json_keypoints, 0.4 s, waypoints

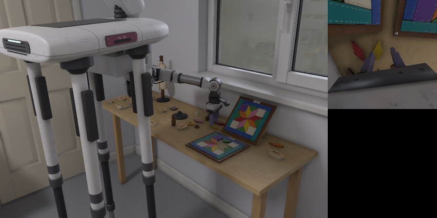R 694 -127 47, -1 -1 -100, -99 -11 1, 45. Base. Camera -643 -947 741, 69 62 -36, 66 -75 -4
{"arm": {"points": [694.6, -126.2, 167.1, 726.5, -123.4, 46.9, 661.5, -130.3, 47.3]}, "base": [0.0, 0.0, 0.000]}

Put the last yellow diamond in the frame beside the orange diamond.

{"arm": {"points": [712.1, -116.0, 149.3, 743.9, -111.7, 29.2, 679.2, -120.8, 29.5]}, "base": [0.1, 0.2, 0.000]}
